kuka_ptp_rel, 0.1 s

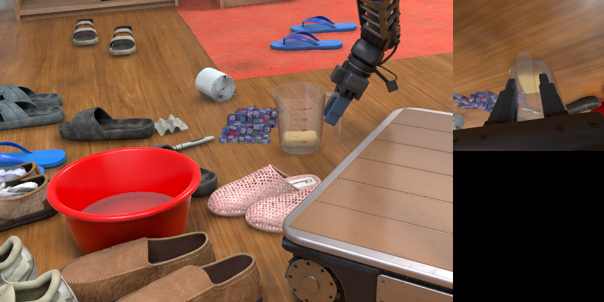R joints 48 13 32 41 22 -64 -123, 544 -300 80, 42 25 -88, -52 85 -1, 33. Torso joints 28. Camera -28 1005 657, 50 -75 -42, -84 -53 -5

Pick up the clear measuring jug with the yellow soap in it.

PTP_REL {A1 -0.01, A2 0.04, A3 0.00, A4 -0.11, A5 -0.06, A6 0.10, A7 0.08}
GRIP(0.3)
